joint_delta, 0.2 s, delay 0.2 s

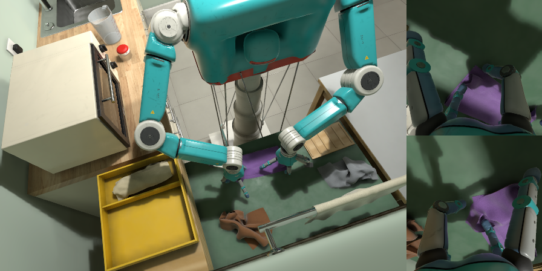R joints 46 38 -85 92 55 -65 -34, 360 -189 774, 0 0 -100, -26 97 0, 44, tips 0 -29 123, 94 0 110, 0 29 123, -96 0 109. L joints 48 11 -81 74 46 -72 -110, 369 28 770, 7 0 -100, 99 -13 7, 44, tips 0 29 123, 96 0 108, 0 -29 123, -96 0 109. Torso joints 574. Base. Camera 670 -264 1773, -48 0 -88, 25 96 -14

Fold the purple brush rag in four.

R512518508527513485501501t500500500i502500499m500500500r500500500 L518509515496521495479500t500500500i500500500m500499500r500500500 B500500500
